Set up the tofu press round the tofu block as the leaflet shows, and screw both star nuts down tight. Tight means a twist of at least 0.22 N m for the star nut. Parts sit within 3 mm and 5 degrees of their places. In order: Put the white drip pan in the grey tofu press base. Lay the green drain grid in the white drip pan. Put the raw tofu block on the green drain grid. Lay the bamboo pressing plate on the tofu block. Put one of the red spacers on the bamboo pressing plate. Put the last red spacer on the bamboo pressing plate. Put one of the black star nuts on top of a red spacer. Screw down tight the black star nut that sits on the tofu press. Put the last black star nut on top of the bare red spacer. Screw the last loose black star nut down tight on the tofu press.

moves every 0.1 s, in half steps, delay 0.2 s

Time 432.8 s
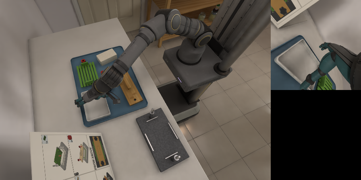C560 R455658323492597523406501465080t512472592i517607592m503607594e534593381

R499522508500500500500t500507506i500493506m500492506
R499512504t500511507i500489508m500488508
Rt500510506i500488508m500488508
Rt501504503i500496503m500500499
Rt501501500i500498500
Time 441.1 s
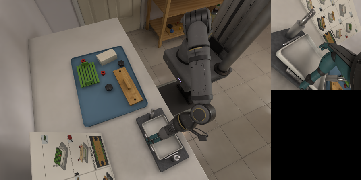C560 R532657285491598516409499458080t513473593i518606593m504606594e558582365

R443452523494514499500t500511507i500489508m500489508
R402462540488530500500t500512507i500488508m500488508
R371472557479548503500i500487508m500488507
R356480573471566505500i500494504m500495503
R353486587466578510500t500503502i500495503m500495503
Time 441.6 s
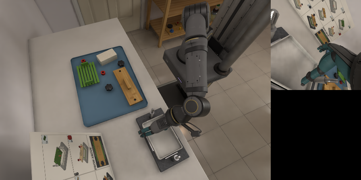C560 R514648292494599509403496478080t513485601i518593603m503593604e556579370

R359488600465584516500t500503502m500497501
R370492610468586521500t500499499i500496501m500498500
R380494620471586526500t500509502i500491503m500494501
R391496628475586530500t500503501i500501500m500500501e492500509
R398496635478584533500i500502499m500501500e491504505
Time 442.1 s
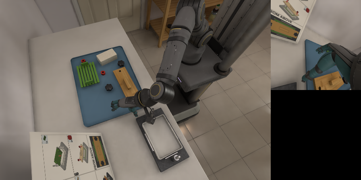C560 R485646314479597491411485543080t513490603i518585606m504587605e552578376

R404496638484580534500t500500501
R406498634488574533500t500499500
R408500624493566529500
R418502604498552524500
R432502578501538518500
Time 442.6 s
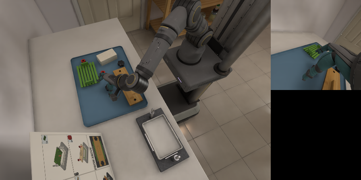C560 R462645344453588501454475586080t513490603i517585605m504590605e547581377

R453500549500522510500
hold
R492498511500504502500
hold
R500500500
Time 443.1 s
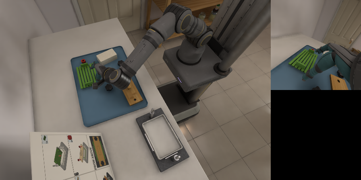C560 R455646352449585507468473591080t513490603i517585606m504590605e543586376

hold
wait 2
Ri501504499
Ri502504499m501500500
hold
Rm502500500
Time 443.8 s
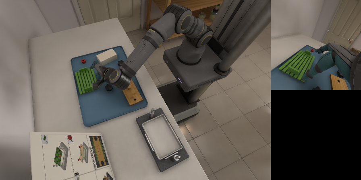C560 R455646352448585508468473591080t513490603i518586605m504590605e542586376

Ri501501500
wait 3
R499504496t500505501i500495501m500494500
R498508488500498500500t500511501i500489501m500488500
R497510481t500512501i500489500m500487500
R497510481t500513500i500493499m500487500
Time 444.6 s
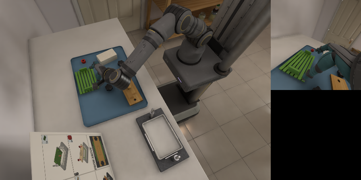C560 R455646351448585508468473591076t513494604i520583606m506584605e542587376

R497510481t499511500i500493499m500488500
R497512481500498500500t499512500i500489500m500488500
R494518477t500513500i500488500m500488500
R488528478t500511500i500488500m500488500
R478540484500498500500t500509500i500490500m500495500
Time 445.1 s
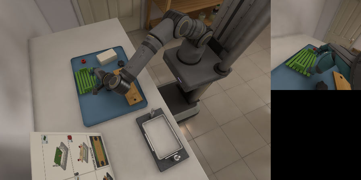C560 R454649347448585507467472590041t512513605i520567606m506565605e541590373

R473546493t500503500i500495500m500495500
R476540500t500503500i500496500m500498500
R481526503t501507498i500496499m500495499
R489514504t500502500i500497500m500498500
R493508503t500504500i500495500m500496500
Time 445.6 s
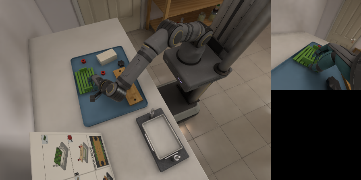C560 R449658344448585507466472590020t513523604i520556605m505556605e537599370

R498504502m500496501
Rt500504500i500495500m500496500
Rt500504500i500495500m500495500
Rt500504500i500495500m500495500
Rt500504500i500494500m500495500
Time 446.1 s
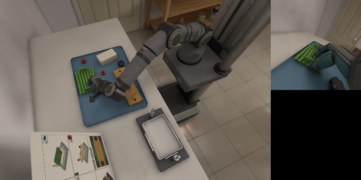C560 R448659345448585507466472590011t513527604i520550606m505551605e537600370

Rt500504500i500494500m500495500
Rt500504500m500495500
Rt500508497i499494498m500496498
Rt502524489i497487494m499490494
Rt505536478i495481489m498484489
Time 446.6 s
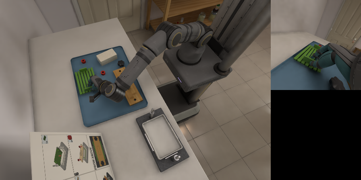C560 R448659345448585507466472590003t513530605i520546606m506545606e537599370

Rt506538475i494479488m498483488
Rt506538475i493478488m497481487
R502498500t506537476
hold
hold
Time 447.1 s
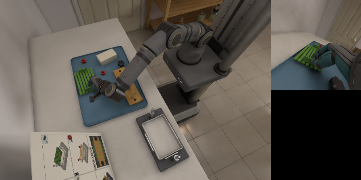C560 R449659344448585507466472590000t513533604i521545606m506544605e537599370

hold
R502478498500498500500
R507454493500494500500
R522436477500476502500
R537432462500456502500
R547438451500436500500
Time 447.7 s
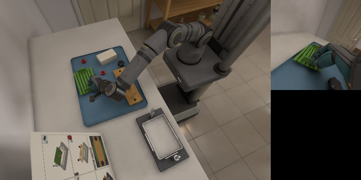C560 R449654343448585505464472589000t513533604i521545606m506544605e539595371

R549448451500426500500
R548458453500422500500
R548464455500422500500
R546466457500422498500
R543468461500422498500
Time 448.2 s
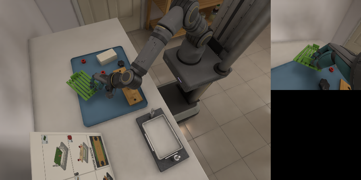C560 R459642332451585479426472561000t513533604i521545606m506544605e551575382

R543468463500420500500
R543470463500420500500
R543470463498420500500
R543474463498422498500
R544476467500424498500
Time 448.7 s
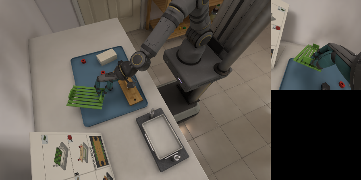C560 R471635321474585454404472501000t513533604i521545606m506544605e560568391

R542476471500428498500
R541470472498428500500
R543466473498426500500e445528564
R547466474496422499500e445532548
R551468476496422499500
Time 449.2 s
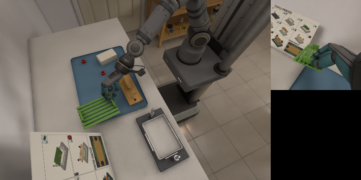C560 R483630313504586449419473449000t513533604i521545606m506544605e553570404

R555470477496420499500
R559474477498420500500
R563478478498420500500
R565484477498422500500
R569490475496422497500
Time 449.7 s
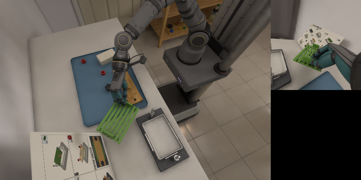C560 R498625309533586461463473411000t513533604i521545606m506544605e542577406

R574496470498422498500i493477487
R577504466498424498500
R575510464498430500500
R565512466498442500500
R552512470498456500500
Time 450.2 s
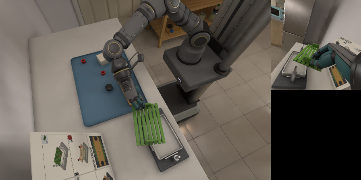C560 R513624303549585483513473405000t513533604i521545606m506544605e533588395

R534508479500474498500
R516504491500488498500
hold
hold
hold
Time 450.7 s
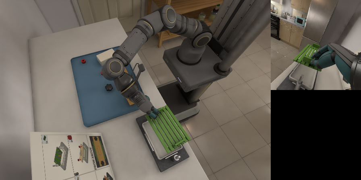C560 R522627299552585496537473411000t513533604i521545606m506544605e532594386

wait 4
R500500500
R496514499504506503500
R492534497505512505500
R492560497505512505500
R496578497504508503500t507536476
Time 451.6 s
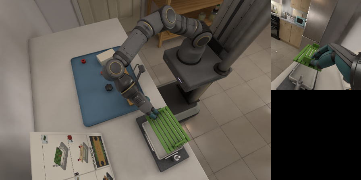C560 R522629298551586496535475410000t513533604i521545606m506544605e532593386

R498588500
R498584500
R498568502
R500550502
R504528503
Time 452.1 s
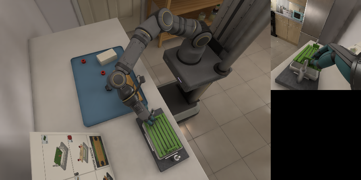C560 R521647298550586495532477408000t514533603i521545606m506544605e529598387

R506512501
R508502499
R510500500
R508502499499502496500
R504506501499502492500
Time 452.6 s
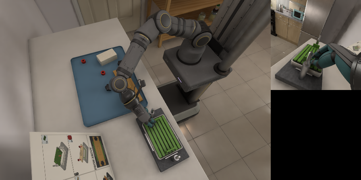C560 R523651298550586495532477408000t514533603i521545606m506544605e529599387

R498508502499500492500
R495508503499500492500
R493506503t506536478i493476486
R491504503
hold
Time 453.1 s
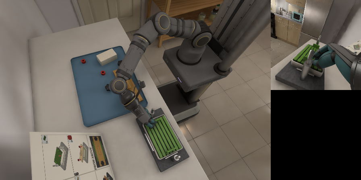C560 R523652298555584495530475408000t514533603i521545606m506544605e527601387

R496500501t504528485i495481490m498485491
Rt501511496i498493497m499495497
R500500502t500499500i500501500m500501500
Rt500499500i500501500m500501500
Rt500499500i500501500m500501500
